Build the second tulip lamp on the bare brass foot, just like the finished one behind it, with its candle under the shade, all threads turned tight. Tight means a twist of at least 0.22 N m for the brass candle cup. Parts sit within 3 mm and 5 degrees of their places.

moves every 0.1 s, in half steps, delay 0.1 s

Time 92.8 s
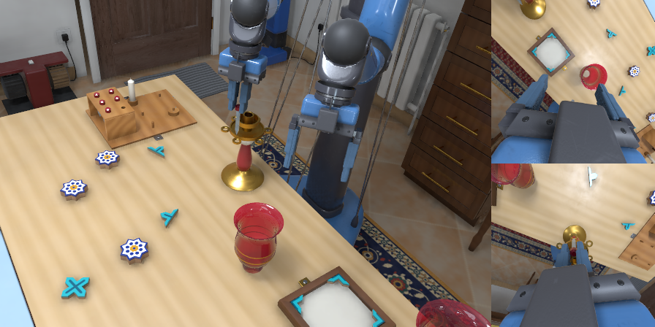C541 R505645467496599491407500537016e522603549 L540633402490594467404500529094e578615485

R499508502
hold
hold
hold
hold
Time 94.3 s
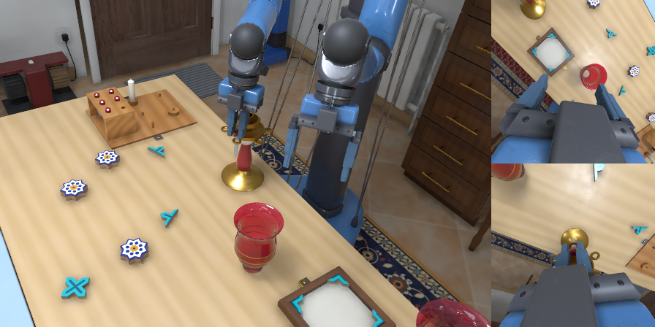C541 R505664468496599491407499536016e523604551 L540633403490594467404500529094e578615485

R502520501
hold
R500504500
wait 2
R500502500500500500511
hold
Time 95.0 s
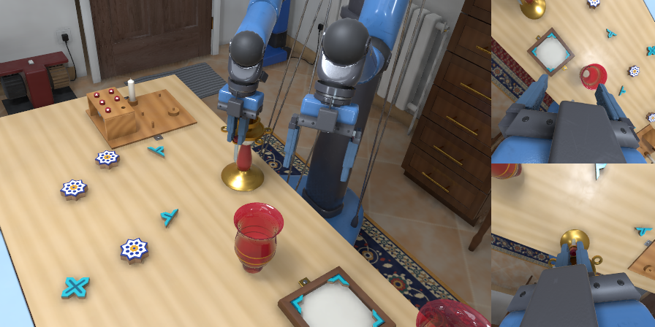C541 R505667468496599491407499536016e523604551 L540633403490594467404500529094e578615485

hold
hold
hold
hold
R500498500
R500476500
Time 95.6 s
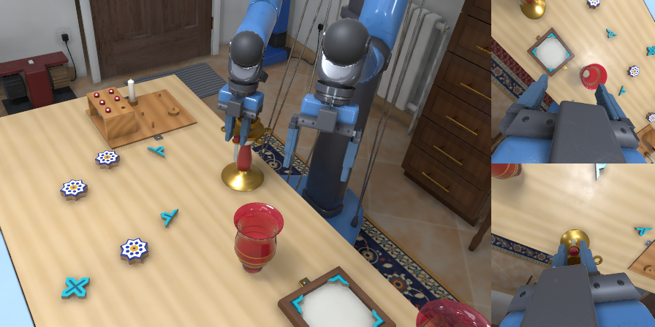C541 R505667468496599491407499536027e523604551 L540633403490594467404500529094e578615485

R497454503500502500503
R475456521500506500500
R449474541500512500500
R430496554500516500500
R421514559500516500500
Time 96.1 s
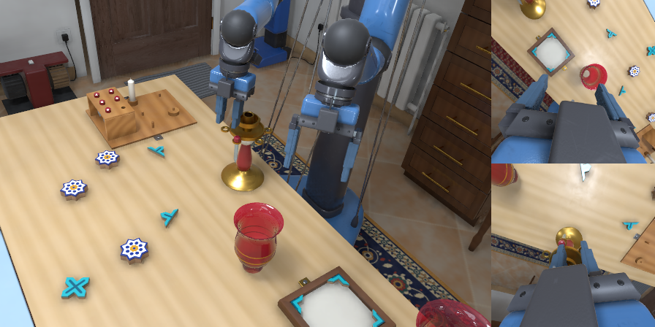C541 R498657473495599490409500542030e521606555 L540633403490594467404500529094e578615485

R417520562500518500500
R419520561502518499500
R419520561502518499500
R419520561501518502500
R419520561501518502500
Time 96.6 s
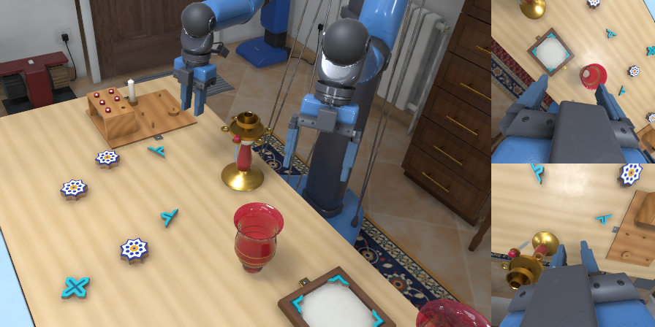C541 R475662491494599492418500557030e515611566 L540633403490594467404500529094e578615485

R420520563500518500500
R418520564500518500500
R417520562501518502500
R419520561501518502500
R419520561500518500500
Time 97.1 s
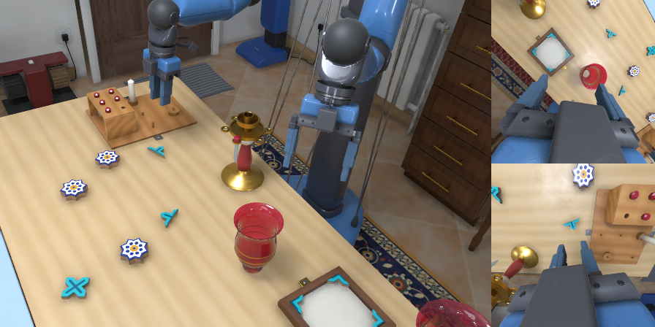C541 R452667508493599493429500571030e509612573 L540633403490594467404500529094e578615485

R421520561500518500500
R419518561501518502500
R419518561501518502500
R421518561500516500500
R429516552500514500500
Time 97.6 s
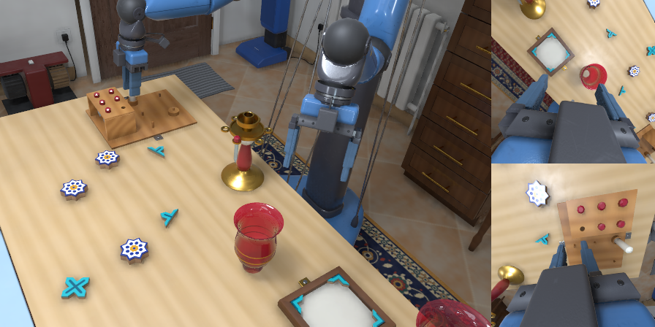C541 R429672525492599494442500582030e500610576 L540633403490594467404500529094e578615485

R442514545501514502500
R457510532501510502500
R470508520500506500500
R486504510
hold
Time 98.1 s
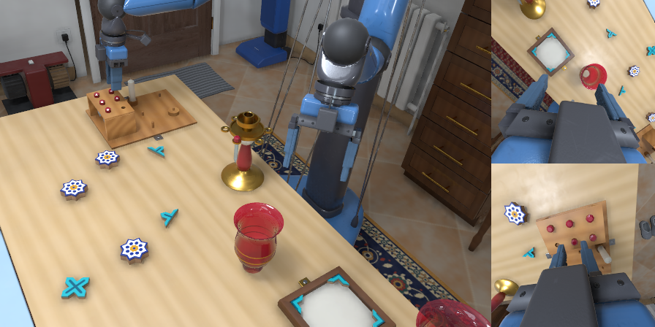C541 R417675535492599495450501587030e491606577 L540633403490594467404500529094e578615485

R500502500501500502500
hold
hold
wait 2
R502522499
R501540498
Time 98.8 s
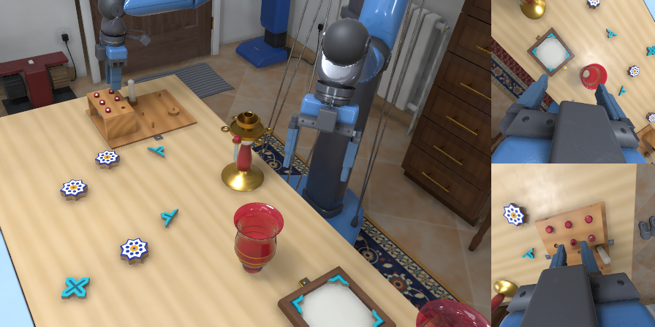C541 R416675535491599495450500587030e491606577 L540633403490594467404500529094e578615485

R499542498
R498536499
R500530500
R500524500
R500514500
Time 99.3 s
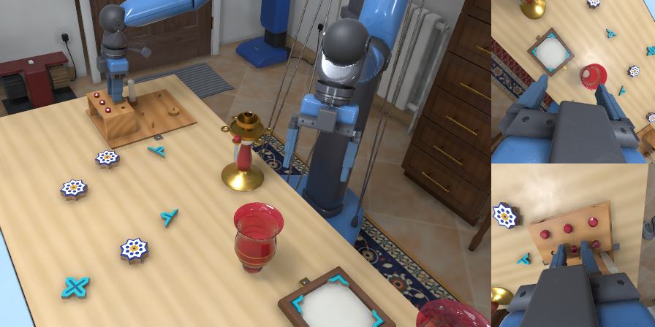C541 R416685535491599495450500587030e488605576 L540633403490594467404500529094e578615485

hold
hold
R500502500500500500497
hold
hold
hold
